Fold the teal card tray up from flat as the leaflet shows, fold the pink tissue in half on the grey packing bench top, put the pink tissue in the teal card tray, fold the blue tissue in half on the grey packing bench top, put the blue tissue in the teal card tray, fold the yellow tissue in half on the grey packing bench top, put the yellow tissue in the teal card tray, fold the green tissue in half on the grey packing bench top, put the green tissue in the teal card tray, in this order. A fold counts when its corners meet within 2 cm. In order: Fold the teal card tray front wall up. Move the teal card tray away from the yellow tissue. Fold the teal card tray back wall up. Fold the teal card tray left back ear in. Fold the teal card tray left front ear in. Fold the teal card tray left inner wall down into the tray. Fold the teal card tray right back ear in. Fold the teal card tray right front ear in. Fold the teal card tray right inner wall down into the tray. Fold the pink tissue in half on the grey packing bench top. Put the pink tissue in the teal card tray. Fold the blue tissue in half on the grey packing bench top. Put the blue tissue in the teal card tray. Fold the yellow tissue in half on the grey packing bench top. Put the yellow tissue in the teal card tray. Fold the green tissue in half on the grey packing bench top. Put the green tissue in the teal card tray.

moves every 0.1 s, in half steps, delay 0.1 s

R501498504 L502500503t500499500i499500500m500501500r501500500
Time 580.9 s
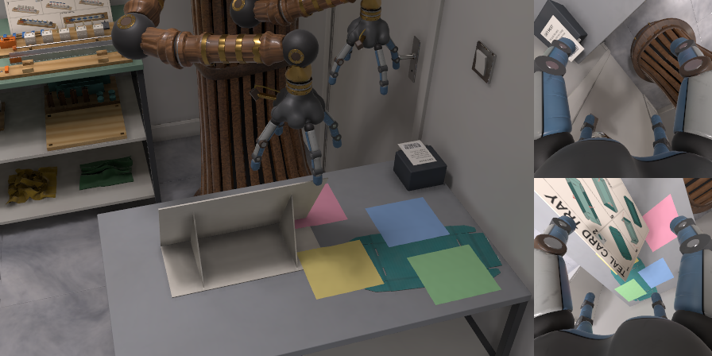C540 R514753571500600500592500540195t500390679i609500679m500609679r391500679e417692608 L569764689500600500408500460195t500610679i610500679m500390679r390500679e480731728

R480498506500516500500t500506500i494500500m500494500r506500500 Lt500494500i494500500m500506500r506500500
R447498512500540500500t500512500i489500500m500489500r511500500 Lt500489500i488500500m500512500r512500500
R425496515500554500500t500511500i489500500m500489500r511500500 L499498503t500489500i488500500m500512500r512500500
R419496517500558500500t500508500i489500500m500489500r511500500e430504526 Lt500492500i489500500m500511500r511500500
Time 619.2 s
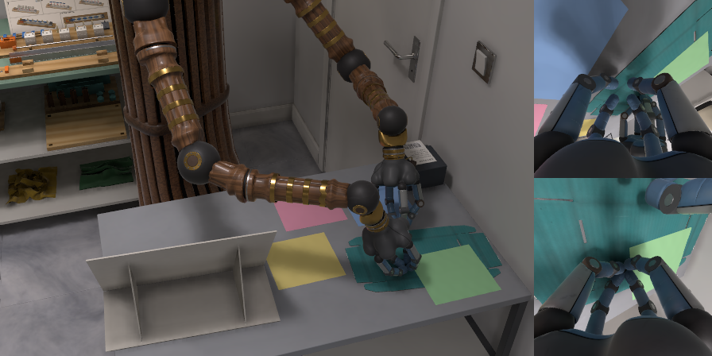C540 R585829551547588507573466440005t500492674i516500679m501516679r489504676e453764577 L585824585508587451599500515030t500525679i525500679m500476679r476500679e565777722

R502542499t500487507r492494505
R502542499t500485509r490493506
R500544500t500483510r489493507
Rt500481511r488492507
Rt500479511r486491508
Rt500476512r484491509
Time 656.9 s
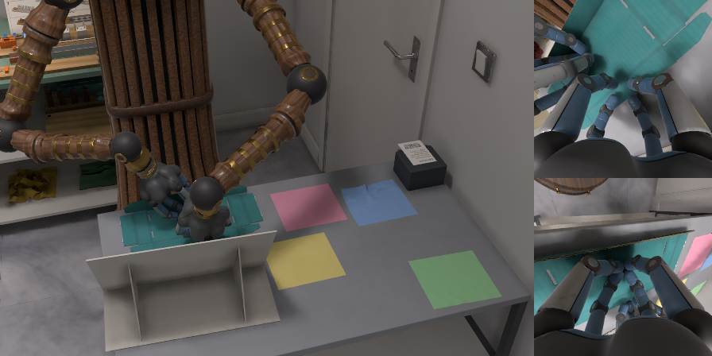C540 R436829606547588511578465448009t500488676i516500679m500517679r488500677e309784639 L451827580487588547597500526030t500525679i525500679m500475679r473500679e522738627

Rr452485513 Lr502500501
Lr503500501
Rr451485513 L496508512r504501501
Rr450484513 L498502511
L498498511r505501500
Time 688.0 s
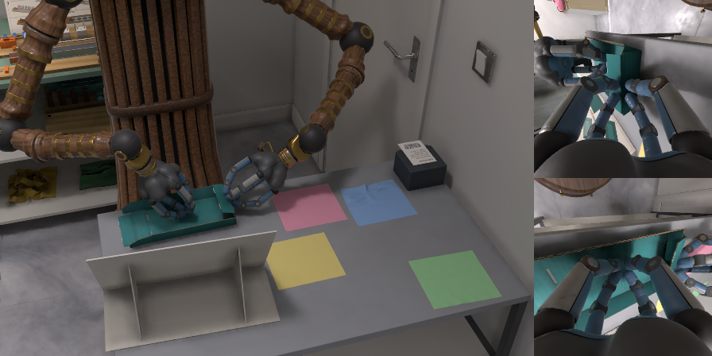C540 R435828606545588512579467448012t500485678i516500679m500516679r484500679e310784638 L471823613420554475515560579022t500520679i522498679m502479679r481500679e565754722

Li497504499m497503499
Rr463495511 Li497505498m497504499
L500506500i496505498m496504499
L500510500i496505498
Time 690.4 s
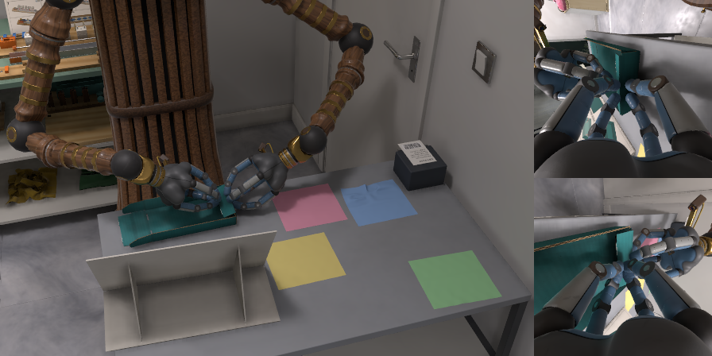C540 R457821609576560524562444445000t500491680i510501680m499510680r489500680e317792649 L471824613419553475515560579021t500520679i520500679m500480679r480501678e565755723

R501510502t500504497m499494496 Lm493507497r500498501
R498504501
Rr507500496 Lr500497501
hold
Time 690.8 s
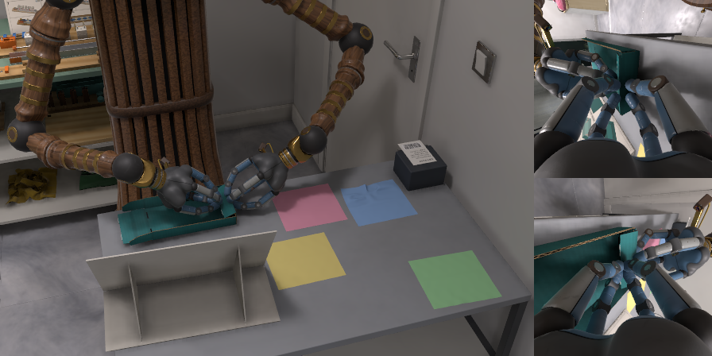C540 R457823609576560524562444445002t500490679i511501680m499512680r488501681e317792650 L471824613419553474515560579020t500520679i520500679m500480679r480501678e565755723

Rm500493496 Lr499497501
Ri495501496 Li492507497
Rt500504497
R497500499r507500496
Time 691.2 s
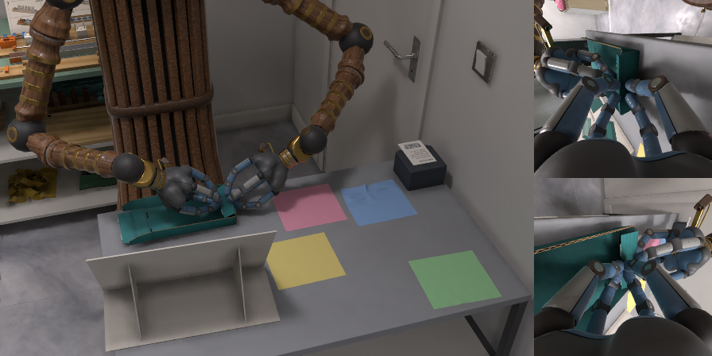C540 R457823609576561524562444445002t500490679i512501680m499512680r488501681e317792650 L471824613419553474515560579020t500520679i520500679m500480679r480501679e565755723

Rm499494496
Rt500504498 Lm493507497r499497501
Ri495500497 Li493507496r499496501
hold
hold
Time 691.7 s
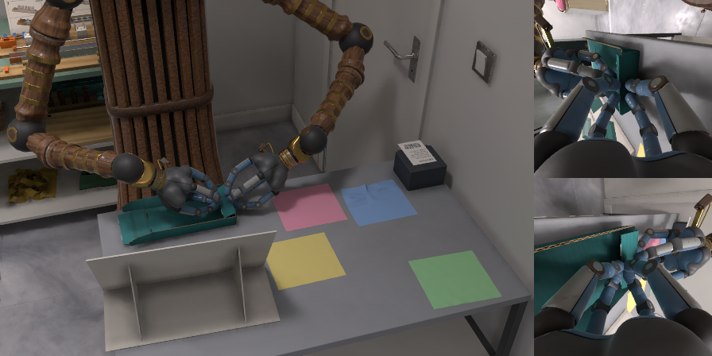C540 R457823609576561524562444445002t500490679i512501679m499512679r488500680e317792650 L471824613419553474515560579020t500520679i520500679m500480679r480501679e565755723

Rr506501496 L497512499
R498502501 L494514499i492507496
R498504501 L494516499
R498506501 L493518500m491507496
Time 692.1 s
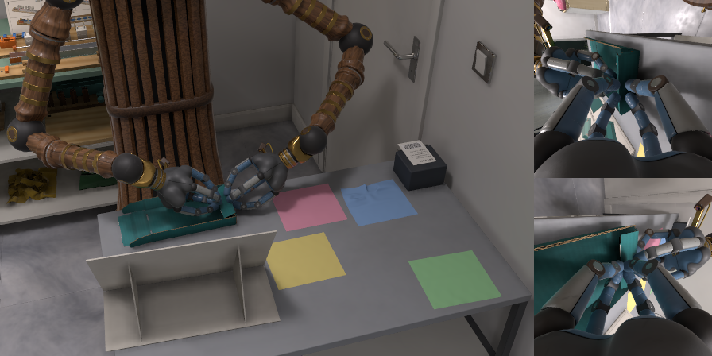C540 R457824609576561523562444445002t500490679i512501679m499512679r488501680e317792650 L471824612419553474515560579020t500520679i521500679m501480679r481500679e565755723

R501508502t500503498r506500497
R504512502i495500498m500495497 L493516500i490508495
R504512502 Lr497497502
R502510503 Lm490508496
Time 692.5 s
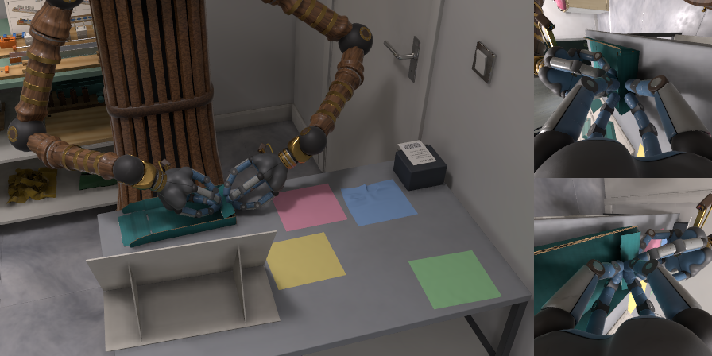C540 R457825609576560523562444445002t500490679i512501679m499511679r488500680e318793650 L471824612419553474514560579021t500520679i521499679m501479679r482500678e565755723

R501506502 Li489509494r496497502
Lm489509496
hold
Li488509494r495497503
R504506502 L493512500m489509495
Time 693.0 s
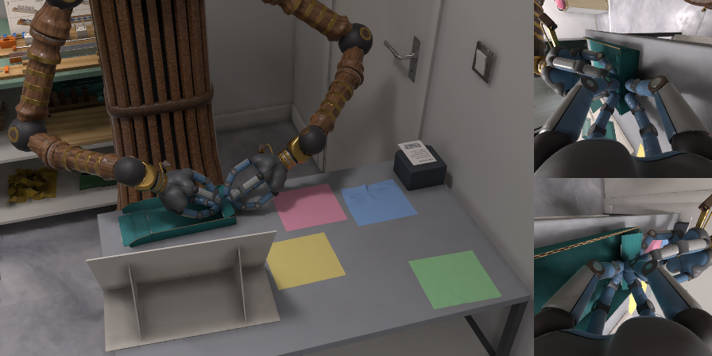C540 R458826609576560524562443445002t500490679i512501679m500512679r488501680e318793650 L471824612420553474514560579021t500520679i521499679m501479679r481500678e565755723

R511512505 L492508498m488509495
R516512506 L489504498i488509494
R516510506i496500498 L486500497r495496503
R519508506 L484496499r495495503
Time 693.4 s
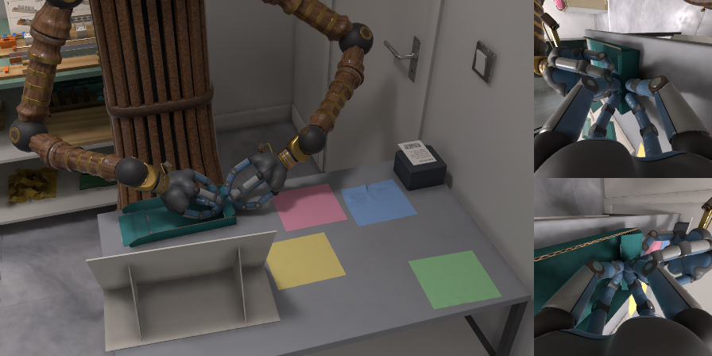C540 R459827609576560524562444445002t500490679i511501679m499511678r488500680e319793650 L471824612420554474515560579020t500521679i520501679m499481678r481501678e565755722

R521508510r506501497 L484496499r496494503
R521508510t500509495i490501495m501490495r513501493 L483496497t500497499i492505496m494506497r497493503
R521508510t500519489i476501485m501476485r528501482 Li493504496m495505497r498492502
Rt500529480i464501472m501464472r540501469 L482502498t500496499i494503497m496504498r498491502
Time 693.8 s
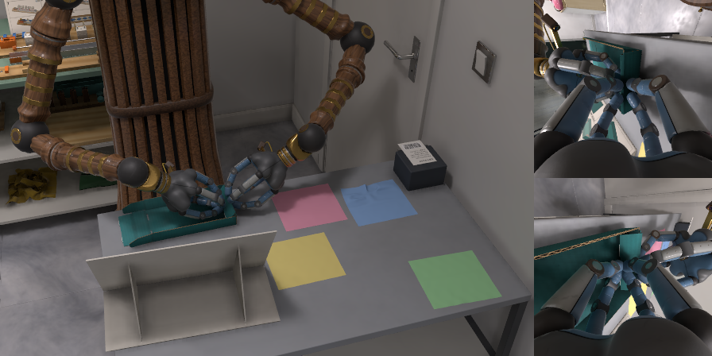C540 R460827609576561524562444445002t500489679i511499678m498510678r487499680e320793650 L471823612421555475516559579020t500522680i516504677m495483678r479503680e566753721

Rt500530480i463501472m501464472r541502469 L480510499t500495498i495502497m497504498r498490501
R517508510i463501472m501464472r540502469 L478516500t500495498i495501497m497504498r498489501
R517508510 L479522498t500495498i496501498m498504498r499490501
Rr540502468 L479526498m499504498r499490501
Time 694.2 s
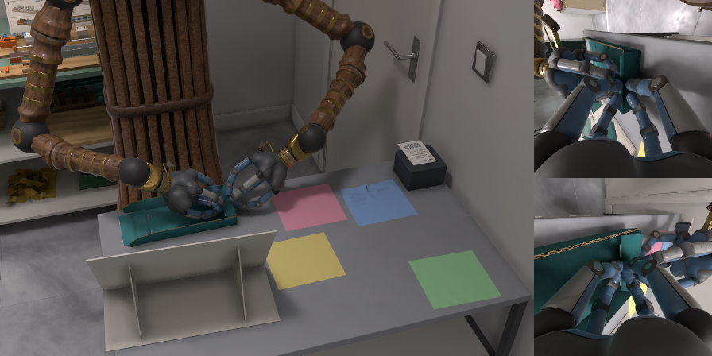C540 R460827609576561524562444446000t500490679i509500677m499508677r489498679e320793650 L471823612421555474516559579020t500521679i516502677m496481678r479501680e566754722

R517510510i463500472 L479530498i497502499m499504498
R516508509502500499500t500530480r541502468 L479530498
Ri463500472m502463471 Lt500502501
Ri462500471 Li495507498m494507498r494496503
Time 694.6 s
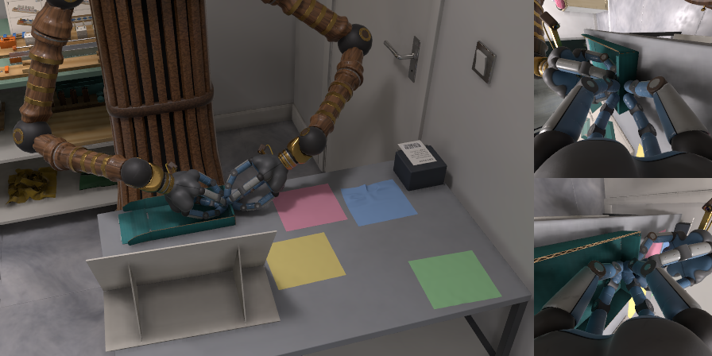C540 R462828610576561524562444445000t500491679i509500678m499508678r490499679e321794650 L471825612420554474514560579019t500517678i520497678m502479679r483496678e564756723

Rr541501468 Lt500503501r493497503
Li494508498m494508497
Li494508498m493508497r492498503
Rt500530479 Li494509498r492498504
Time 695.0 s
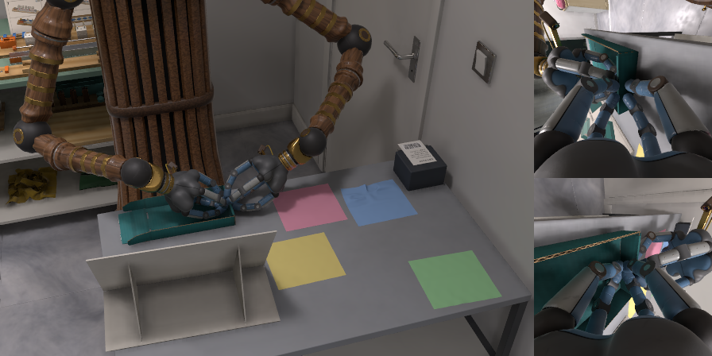C540 R462828610576560524562444445000t500491680i509500678m499508678r490499680e321794650 L471825612420553473514560578021t500519679i520497678m502479679r483497677e564757723

Rt500525484i468501477m502469477r535501475 Lr491499504
Rt500519488i476501484m502477484r526500482 Li494509498m492508497r492500504
R505502504t500512492i485502491m503485491r518500489 L481520501i494510498
R508502504t500506496i495502497m503495497r508499495 L481524501r494500503
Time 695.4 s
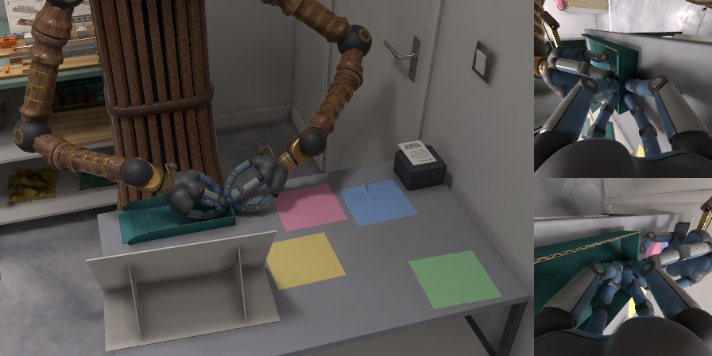C540 R462828610576560524562444445000t500490680i509500678m499508678r490499680e321794650 L471825612419553474514560578021t500520679i520498678m502479679r479497679e564757722

Rt500505497i497503498m504497498r506499496 L481526501m491508498r496501503
Rt500509495i492503495m503492495r511499493 Li494511499r497501502
Rt500520488i477502485m503477485r526500483 Lt500501501r499501501
Rt500529481i464502473m503465473r538500471 Lr500501500
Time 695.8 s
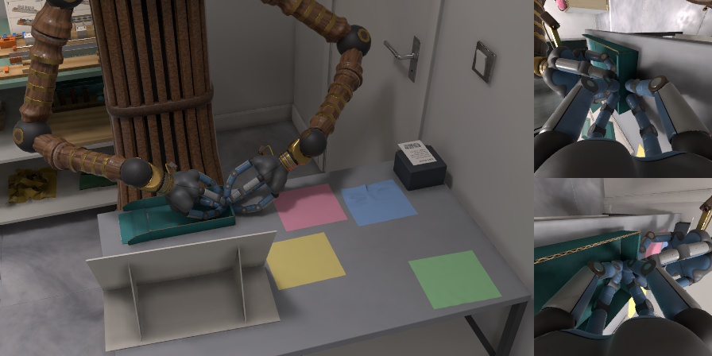C540 R462828610576560523562444445000t500489680i510499678m499509678r489499680e321794650 L471825612419553474514561578020t500520679i520498679m502480679r476498681e563757723

Rt500530479i462502470m502463470r540500468 Li494512498m490508497r501501500
R503504505m502463471 L483526500i495512498r502501499
R497506502r540501468 L487524502i495513498r503501499
R490508500i462501471 L489518502m489508497r504501498e505494487
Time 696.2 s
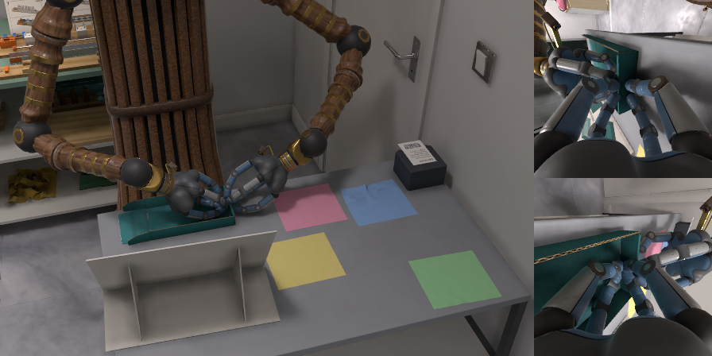C540 R462828610576560523562443445000t500490680i509500678m499508678r490499679e321794650 L471825612419552474514561578020t500520679i520498679m502480679r476499681e563757723

R486512497t500529480i462500471m501462471r541501469 L493512505
R486514497t500529480 L497504507m489509496
Rt500524484i467499476m501467476r534499475 L503496508i494513497r501500499
Rt500528480i461499469m501461469r539498468 L507490507503500493500
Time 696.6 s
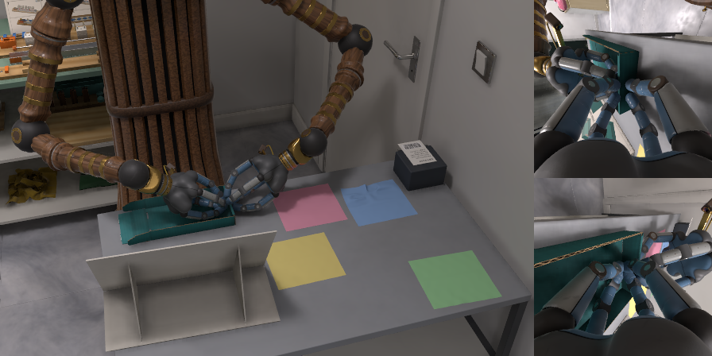C540 R461829610577559524561443445000t500492679i510501679m500510679r491501680e320793650 L471824612419553474515560578021t500520679i519500679m499480680r479500680e565756722

L515482507505500489500i497509498m494507496
Rm500460469r540499468 L519470506506500481500t500499499m495507495
L522456507508500473500i497506497m499505496
R494508499 L511458505509500474500i502492501m505496502e547406448
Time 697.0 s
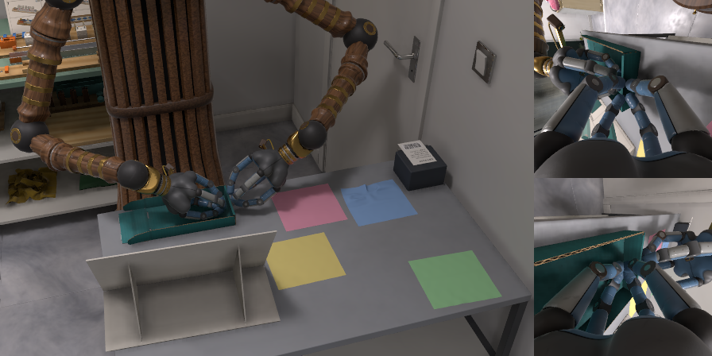C540 R460829610577559524561443445000t500492679i510501679m500510679r491501680e319793651 L473821613424560476519557580014t500520679i516511677m491486676r480500679e569748720

R494500499 L501476502504500485500i504496501m506494503
R493490500 Li503491502m506494503
R490480500 Li502494501
R483470497497500507500r541500467 Lm502498501
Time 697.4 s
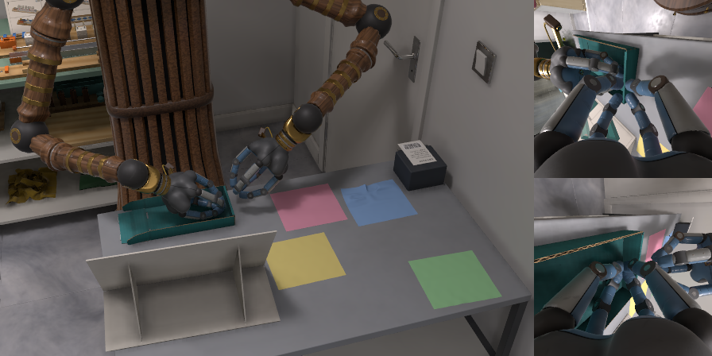C540 R459828609576560524562444445000t500491679i509501679m499509679r490500680e319793650 L475816614431569478526551582018t500520679i519505678m498482678r480500679e576735714

R468462493494500519500e494488473
R450456483489494527500t500526481i464499472m501464472r538500470
R434456470483484529500t500513489i479500485m501480485r522500483
R425460457480476528500t500494499i501499497m501502497r500500495 L486496497502500496500t500499500i499500500m500501500r501500500
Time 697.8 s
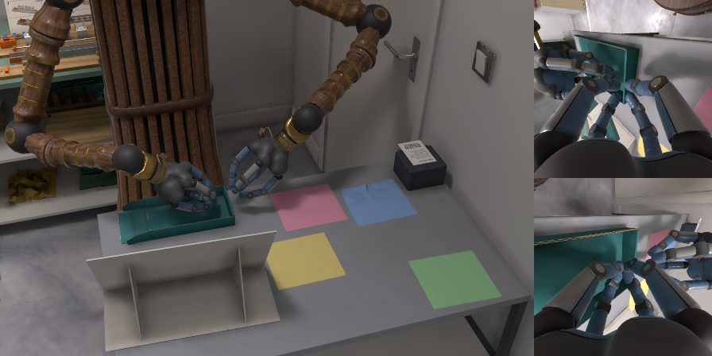C540 R453821607568570522569449449000t500491680i510500679m499509679r490500680e316790644 L475815614431569478526551582020t500520679i519500679m500480679r480500679e576735714

R422464449482474530500t500487501i511499500m501512500r490500499 L462486490504502488500t500494497i491500495m500509495r509500495
R423468444480474531500t500491500m501512501 L441482485505504482500t500499500i498500500m500502500r502500500
R425474440479474529500 L432492482505502479500t500497499i495500498m500506498r505500498
R427480436479472529500m500504501 L429500481505502479500t500489494i484500490m500517490r516500490
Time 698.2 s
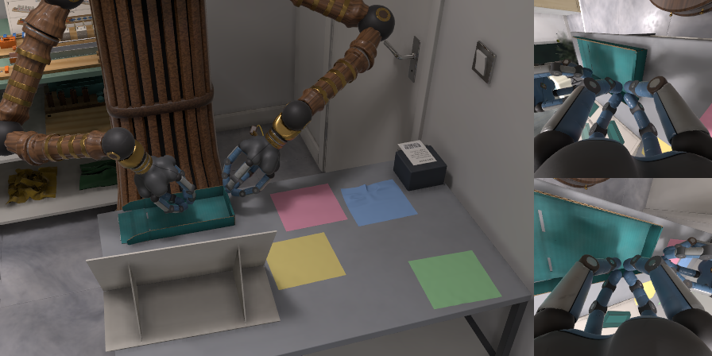C540 R435813596547586520586460470017t500480680i517499678m500517678r483499678e310777625 L469814612436575481531547583011t500516677i514500676m500485677r485500677e576731703

R430484434480472531500 L430504483505502479500t500501501i502500501m500499501r498500501
R435492430480474531500e493420427 L430506483505502479500t500496498i492500496m500508496r508499496e463504390
R439502428479474529500t500501500i499501500m500499500r500501500e497426436 L430508483505502479500t500504503i506499504m500495504r494499504e455504388
R444520429479474529500e506438445 L444508485504502485500t500500501i501499500m501500500r499499500
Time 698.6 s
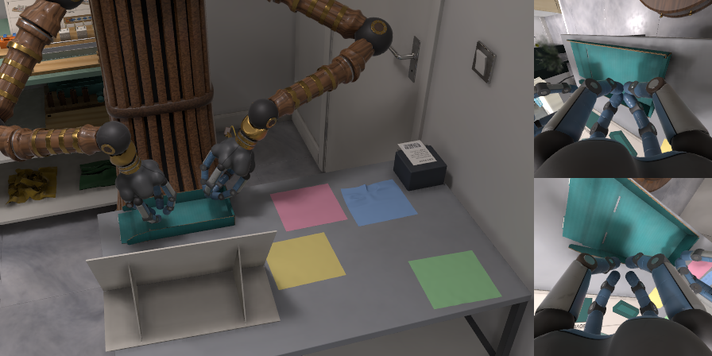C540 R420810582523596513597478493021t500479679i520499679m500520678r480499679e307760608 L454815608448584486538538584006t500514677i512501676m500488676r487501676e571731679

R457542437479474529500e516452453 L469504494502502492500i501499501r499499501
R474544455483480524500 Lt500501501i502500502m500497501r498500502
R489524481490490514500 Li503500502
hold
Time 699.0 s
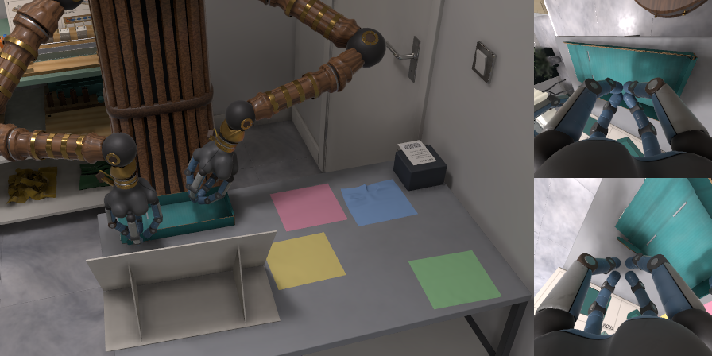C540 R409818567502600502599498513020t500480679i519500679m500520678r480500679e309750599 L446816605455588488542533584008t500515678i514500678m500487677r485500677e565732667

R499498503
hold
hold
hold
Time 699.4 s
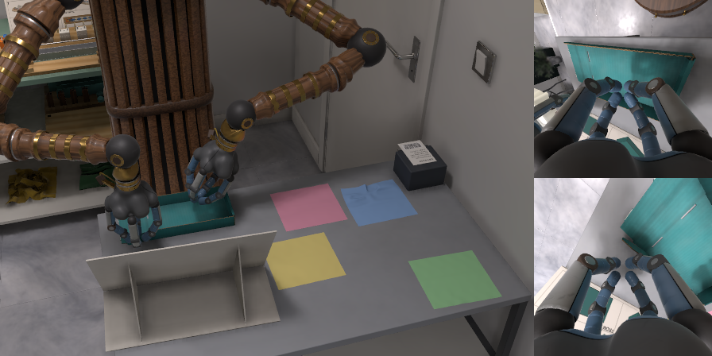C540 R409818567499600500599501515020t500480679i519500679m500520678r480500679e310749598 L446816606455588488542533584012t500516679i516500679m500484678r484500679e565732668

R501500504
hold
hold
hold
L500512500
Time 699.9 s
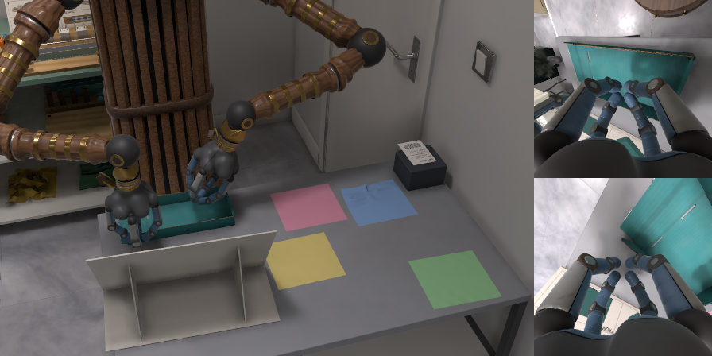C540 R409819567499600500599500515020t500480679i519500679m500520678r480500679e310749598 L447816606455588488542533584012t500516679i516500679m500484678r484500679e565732668

L500538500
L498558501
L497566499
L497560499
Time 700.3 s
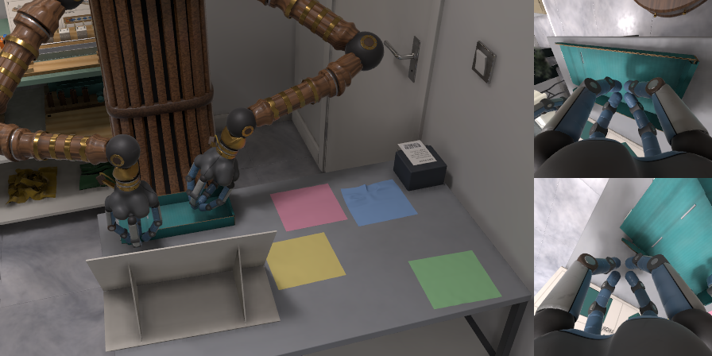C540 R409819567500600500599500515020t500480679i519500679m500520678r480500679e310749598 L446824605455588488542533584012t500516679i516500679m500484678r484500679e564736668

L500544500
L501536502t500507504
L502534499t500511506r493505504
L501532497t500514508r491506506
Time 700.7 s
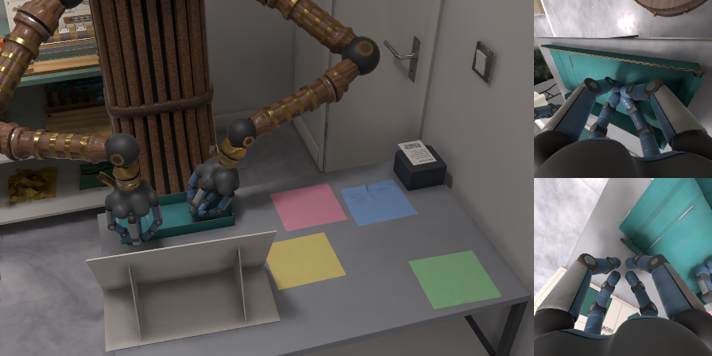C540 R409818567500600500599500515020t500480679i519500679m500520678r480500679e310749598 L446830606454588488542534584004t500506673i516500679m501483679r490495674e562740669

Lt500517510r489506507
Lt500512507i497500498m499505497r493507504
Lt500507505i492500496m499509495r499506501
R500498500 Lt500504503i488500494m499514493r504506499
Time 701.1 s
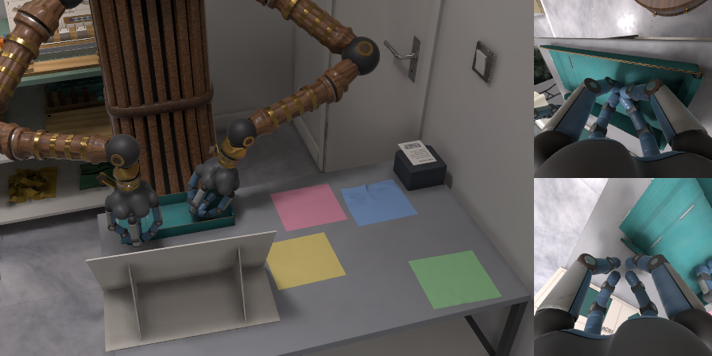C540 R409819567500600500599500515020t500480679i519500679m500520678r480500679e310749598 L446830606454588488542534584003t500506672i515500678m501483679r490494674e562740670

Lt500501502i485500492m499517491r508506497
Lt500500501i484501490m498518489r509506495
Li484501491m497516490r509506496
Lt500501501i485501491m497515491r508506496
Lt500502502i486501492m497514492r507506497
L500528500
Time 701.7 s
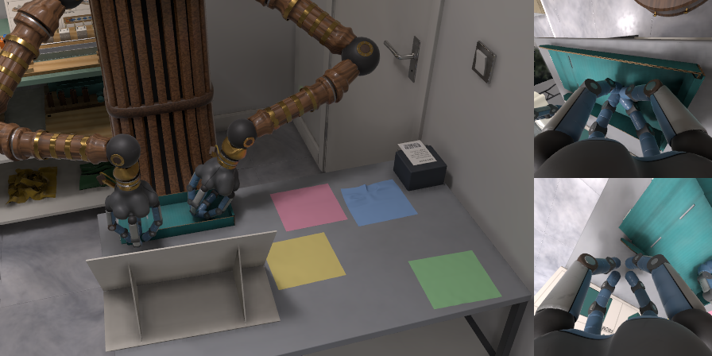C540 R409818567500600500599500515020t500480679i519500679m500520678r480500679e310749598 L446831606454588488542534584000t500505671i514499677m503487677r491494673e562740670

L501530502t500501502i484501491m497515491r508506496
hold
L501530502
hold
Li485502492r508507497
hold
Lt500503502i486502492m496514491r507507497
Lm496513492
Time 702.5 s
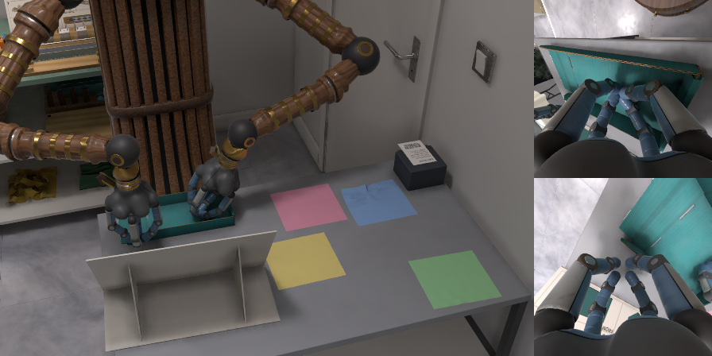C540 R409818567500600500599500515020t500480679i519500679m500520678r480500679e310749598 L446831606453588487542534584000t500504671i514498677m504487677r491493673e562741670

Lt500503503i487502493r506507498
R502508499 Lt500502502i485501492m496515491r508507497
R504524495500502500500 Lt500501502i484501491m496516490r509507496
R501534494500504500500
R499532498499506498500
R490522507499520498500 Lt500502502i485502492m496515491r508507497
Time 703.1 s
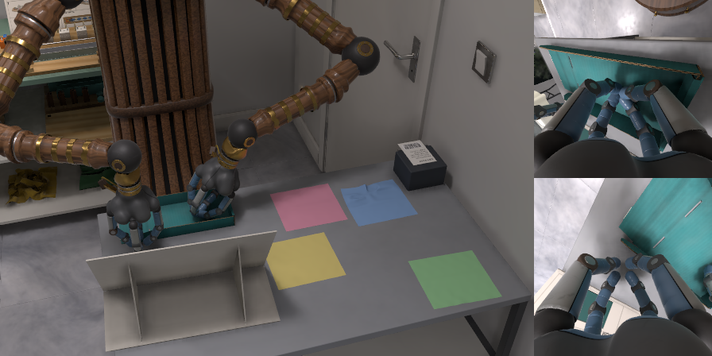C540 R409822566499600500599500513020t500480679i519500679m500520678r480500679e311751599 L446831606453588487542534584000t500504671i514498677m504487677r491493672e562741670

R476510519500548500500
R469504529500570500500i501500500 Li486502492m496514492r507507497
R470502538500580500500
R476502543499582503500e491554557
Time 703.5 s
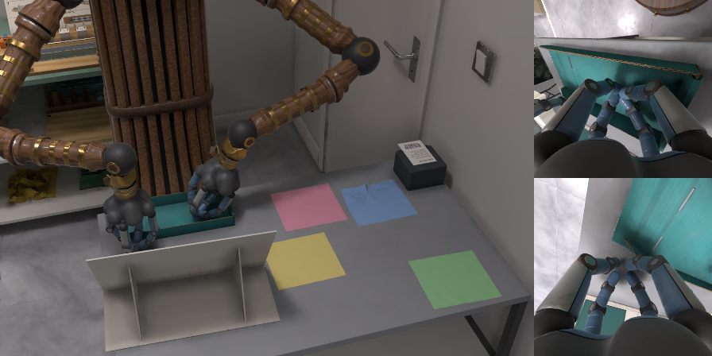C540 R406826569500600500599500488020t500480679i518501678m500520678r480500679e308759606 L446831606453588487542535584000t500504671i514498677m504487677r491493673e562741670

R488502547499582503500i503499501e504556555 Lt500503503i487502493m496513492r506507498
R500502546501582502500i503499502e517560556
R509502545501582502500 L500532500
R516500540499580503500
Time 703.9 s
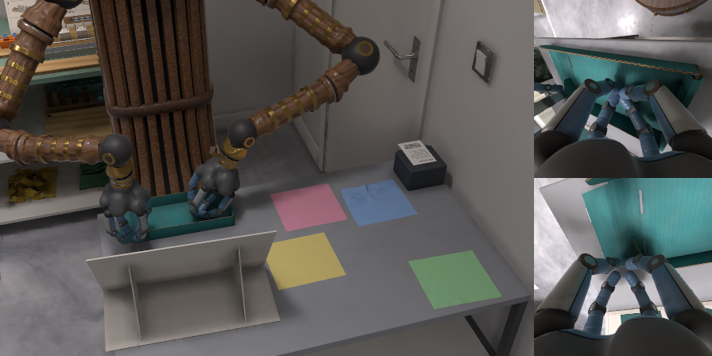C540 R402826578500600500574500433020t500480679i519501678m500520678r480500679e308771620 L446831606454588487542535584000t500504671i514498677m504487677r491493672e562741670

R524500535499578503500i502499501
R528502527500576500500e545540530
R531502520500570500500i501499500e525510497
R525500512501554502500e511492478
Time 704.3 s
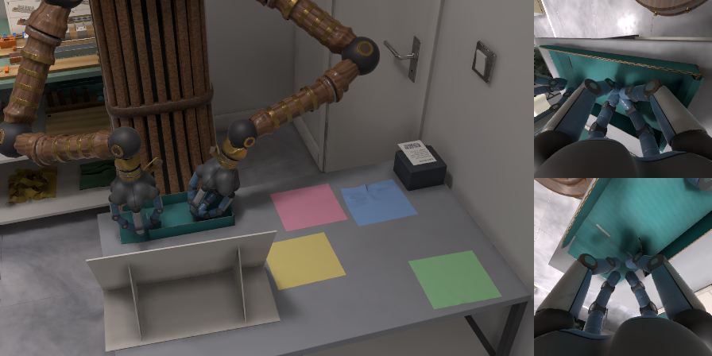C540 R407826586500600500522500403020t500480679i521500680m500520678r480500679e317783630 L446831606454588487542535584000t500504671i514498677m504487677r491493672e562741670

R512500504500528500500e506492484 Lt500504503i488502494m496512493r505507499
Ri500501500
hold
R498500501i499501500
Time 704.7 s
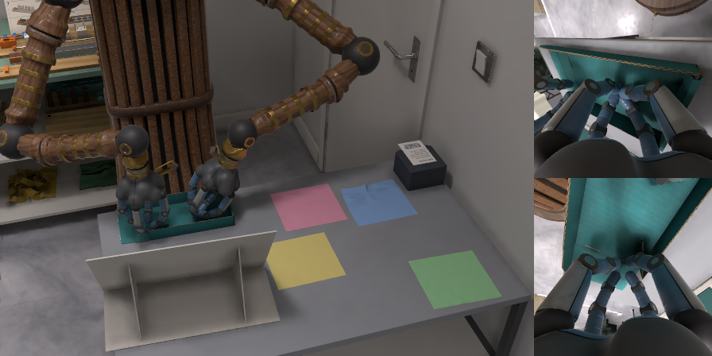C540 R411826588500600500490500401020t500480679i521499679m500520678r480500679e318782627 L446831606453588487542535584000t500504671i514498677m504486677r491493673e562741670

Lt500503503i487502493m496513493r506507498
R494494499e493490490
R485480496e477472474
R474466494e463458464
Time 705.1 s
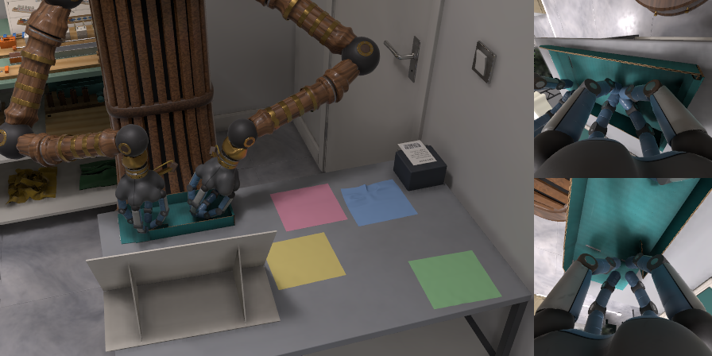C540 R411826588500600500490500400020t500480679i520500679m500520678r480500679e317782627 L446831606453588487542535584000t500504671i514498677m504486677r491493673e562741670

R467458491e458450461
R470460509500494500500e453442460
R475466544500482500500e441424453
R478476574501472502500e438406445 Lt500504503i488502494m496512493r505507499
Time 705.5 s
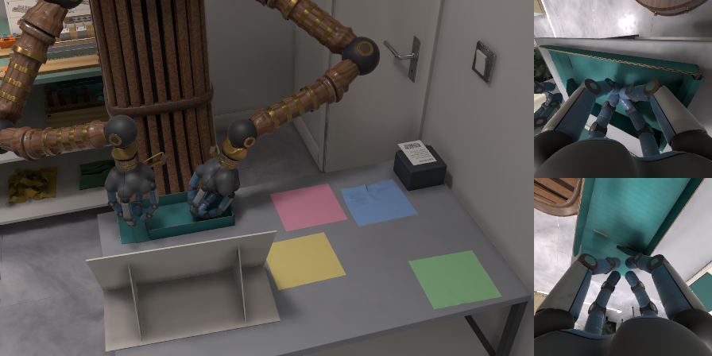C540 R405818587500600499491499400020t500480679i520500679m500520678r480500679e308771619 L446831606453588487542535584000t500504671i514498677m504486677r491493673e562741670

R475488587503470501500e447416461
R475502590504470499500e460452491
R477512591504468499500e469484512
R480526584503468501500e476494514
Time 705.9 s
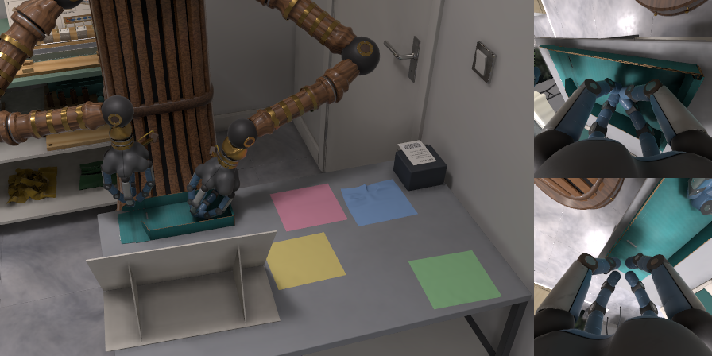C540 R399814605500600499513499401020t500480679i520500679m500520678r480500679e296755612 L446831606453588487542535584000t500504671i514498677m504486677r491493673e562741670

R482544573502470499500e480496514
R485550552503474501500e485502513
R491540523503482501500e492510517
R494524495502476499500e493496505
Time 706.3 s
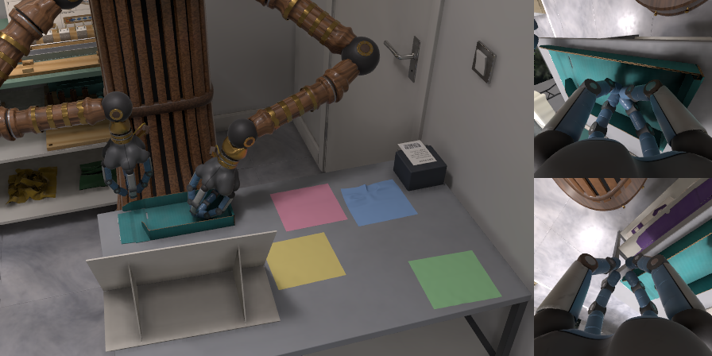C540 R395823621500600499535500406020t500480679i520500679m500520678r480500679e292754615 L446831606454588487542535584000t500504671i514498677m504486677r491493673e562741670

R489510474500452500500e489458474
R487502460500430500500 Lt500503503i487502493m496513492r506507498
R492502452501420502500
R500502451501418502500m500502502
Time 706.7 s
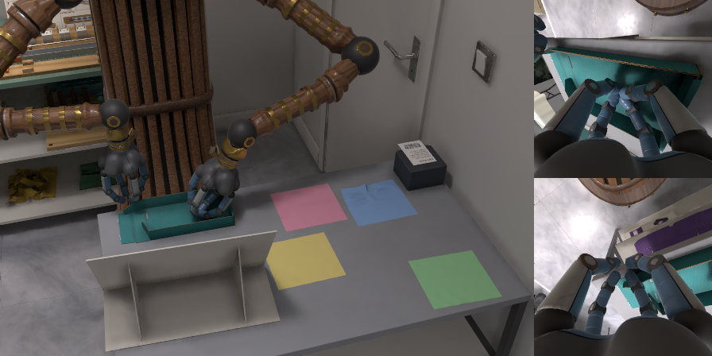C540 R393826617500600499565500424018t500480679i520500679m500518678r480500679e290746610 L446831606454588487542535584000t500504671i514498677m504486677r491493673e562741670

R512502453502418499500m499503502
R522500458502418499500
R528500466500420500500m498503501
R535500476500422500500
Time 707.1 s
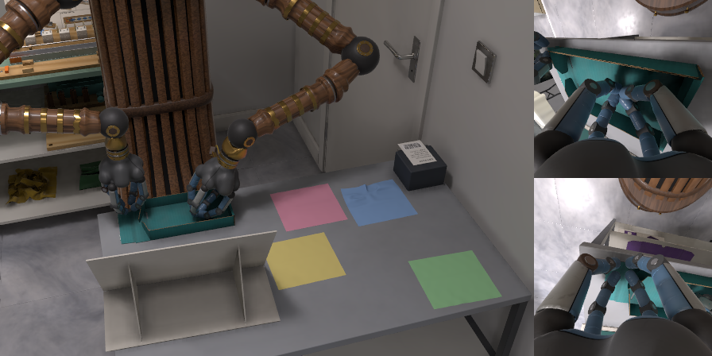C540 R394826608500600500595500469018t500480679i520500679m501518679r480500679e295730597 L446831606454588487542534584000t500504671i514498677m504487677r491493673e562741670

R538500484500424500500
R538500491500426500500m500502501e559452452
R536500500500430500500
R526500502500446500500
